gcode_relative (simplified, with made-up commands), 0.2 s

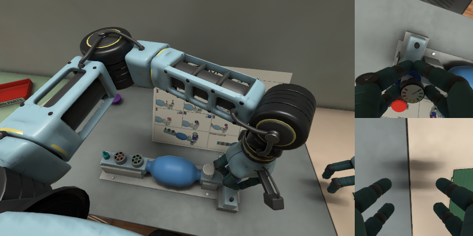R 439 -302 75, 0 0 -100, 24 -97 0, 54, tips 19 -35 131, 19 35 131, -19 34 131, -19 -35 131. L 313 -33 133, -1 1 -100, -51 86 1, 0, tips 19 6 130, 19 -7 131, -19 -25 131, -19 21 131. Base. Camera 123 30 529, 58 27 -77, 42 -91 0

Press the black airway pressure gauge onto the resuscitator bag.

T1 G91 G1 X0.0 Y0.0 Z0.0 A0.0 B0.0 C0.0 S54.4
T2 G91 G1 X-0.7 Y-0.7 Z-7.4 A-0.1 B-0.1 C-6.8 S0.5
